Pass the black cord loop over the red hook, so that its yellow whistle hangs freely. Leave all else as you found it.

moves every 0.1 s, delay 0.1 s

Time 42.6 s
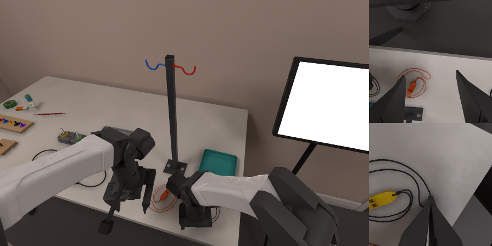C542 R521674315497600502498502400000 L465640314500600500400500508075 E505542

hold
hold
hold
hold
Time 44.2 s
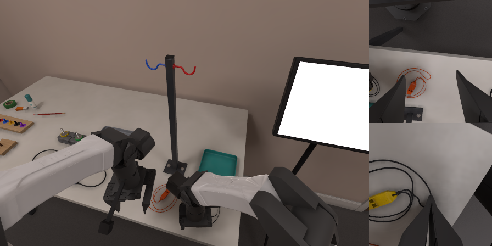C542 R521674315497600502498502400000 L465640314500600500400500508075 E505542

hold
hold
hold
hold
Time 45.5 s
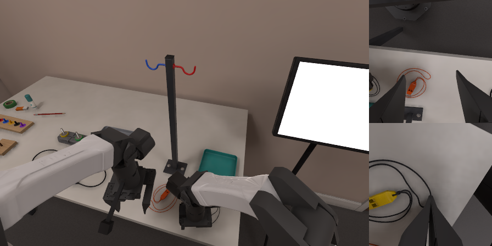C542 R521674315497600502498502400000 L465640314500600500400500508075 E505542

hold
hold
hold
hold
hold
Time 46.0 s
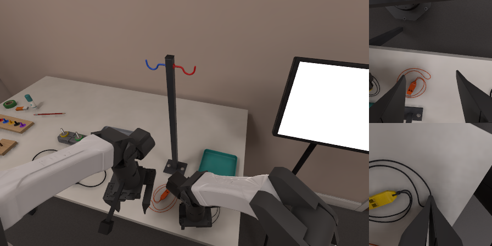C542 R521674315497600502498502400000 L465640314500600500400500508075 E505542

hold
hold
hold
hold
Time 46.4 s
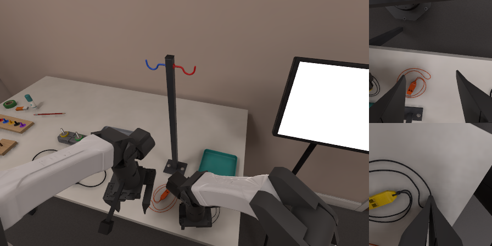C542 R521674315497600502498502400000 L465640314500600500400500508075 E505542

hold
hold
hold
hold
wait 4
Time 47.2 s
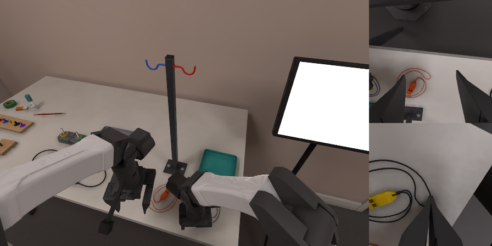C542 R521674315497600502498502400000 L465640314500600500400500508075 E505542

hold
hold
hold
hold
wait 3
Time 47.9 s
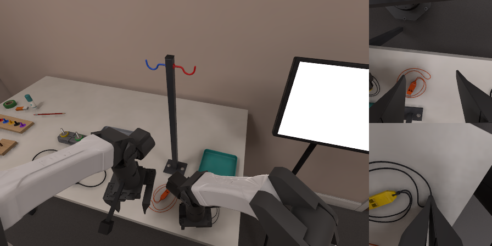C542 R521674315497600502498502400000 L465640314500600500400500508075 E505542

hold
hold
hold
hold
hold
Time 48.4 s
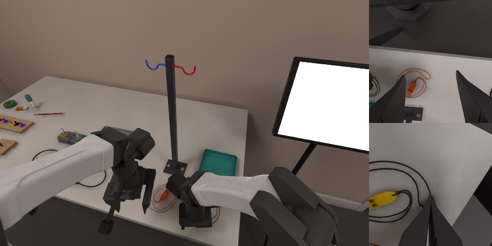C542 R521674315497600502498502400000 L465640314500600500400500508075 E505542

hold
hold
hold
hold
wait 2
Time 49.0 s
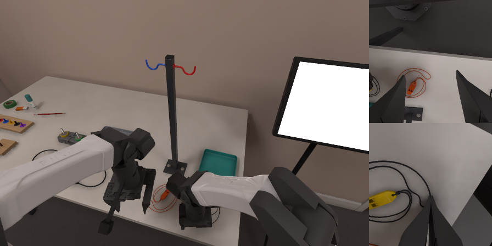C542 R521674315497600501498501400000 L465640314500600500400500508075 E505542

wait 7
R501503500500499500513
hold
hold
R500504503502500499500
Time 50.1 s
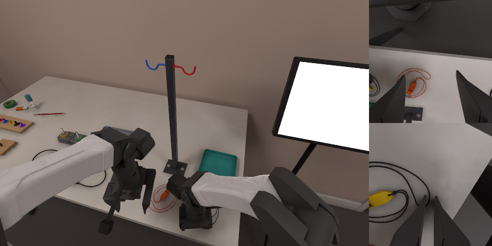C542 R521674314497600500499500400013 L465640314500600500400500508075 E505542

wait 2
R500505504
R500506503501500500497
R501506503501500500496
hold
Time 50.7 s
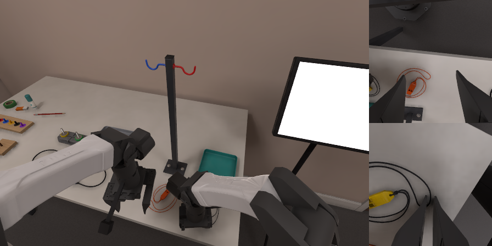C542 R521674315496600501499501400008 L465640314500600500400500508075 E505542

R501506501501500499497
R501506501
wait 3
R502497499502499500500
R501486500505498502500
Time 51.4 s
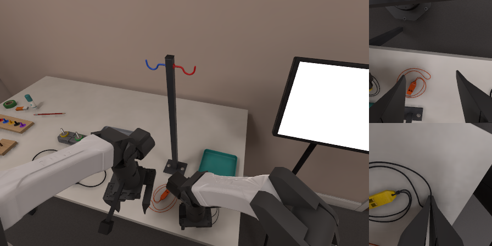C542 R521674315497600502499502400001 L465640314500600500400500508075 E505542

R499471504513495505500
R496458508520493509500
R495450511526491512500
R496449514529490513500
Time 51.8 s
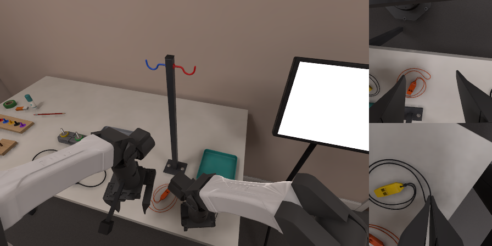C542 R521662316489597519505520402001 L465640314500600500400500508075 E505542

R497450516530489512500
R496452518529489512500
R495450521530488512500
R495448523530489513500
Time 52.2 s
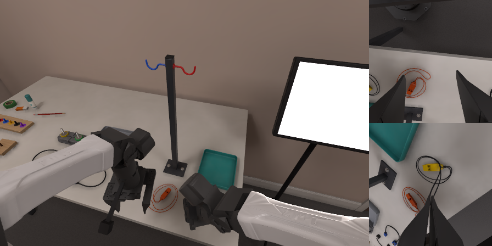C542 R520642323468579553511558420001 L465640314500600500400500508075 E505542

R493448522530489513500
R494448522530489513500
R496449520530489513500
R497449518530489513500
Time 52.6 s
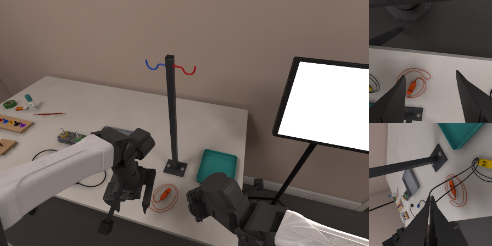C542 R517622332447545572509587452001 L465640314500600500400500508075 E505542

R497448515530489513500
R498448511530489513500
R499446507527490512500
R500447505523492510500
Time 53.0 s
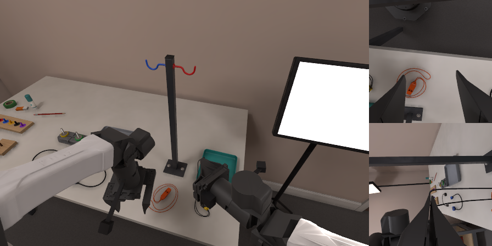C542 R516601338432504573496600491001 L465640314500600500400500508075 E505542

R501449507516494507500
R502451512510496504500
R503449518506498503500
R504450522
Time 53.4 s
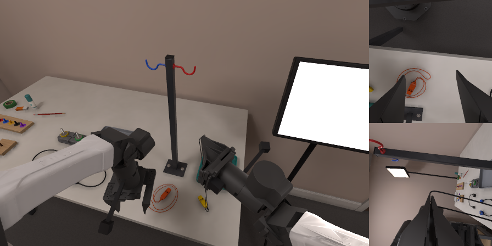C542 R517582341427485567488599510001 L465640314500600500400500508075 E505542

R504454524
R504459525
R503464526
R502467526
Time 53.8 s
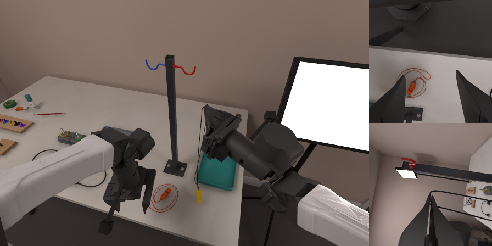C542 R518564351427482566487598512001 L465640314500600500400500508075 E505542

R502471526
R503475525
R504480526
R503484525
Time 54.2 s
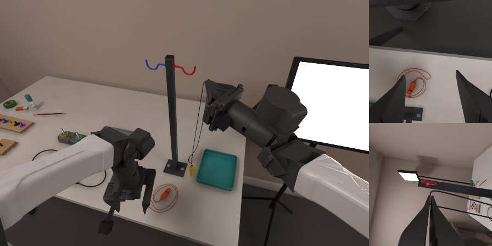C542 R519553360427482566487598512001 L465640314500600500400500508075 E505542

R502489521
R501493515
R501497509
hold
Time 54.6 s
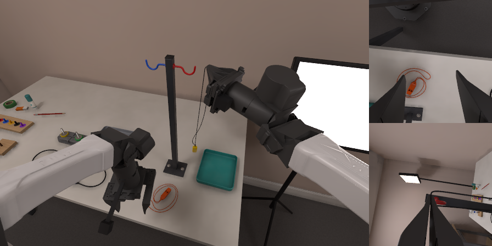C542 R520549367427482566487598512001 L465640314500600500400500508075 E505542

hold
hold
hold
hold
